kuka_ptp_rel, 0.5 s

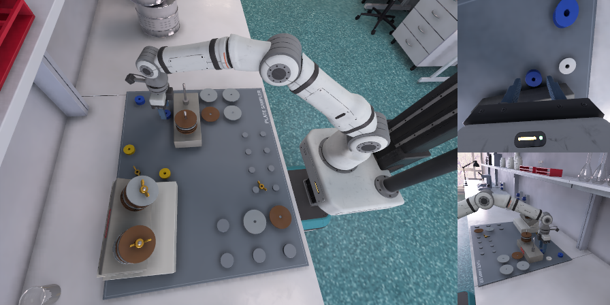R joints 19 57 55 -1 68 -11, 733 -239 46, 0 -1 -100, -13 -99 1, 54. Torso joints 472. Base. Camera 618 296 710, -15 -44 -89, -99 13 10

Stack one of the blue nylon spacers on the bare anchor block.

PTP_REL {A1 -0.08, A2 1.28, A3 0.59, A4 -0.02, A5 -1.85, A6 0.11}
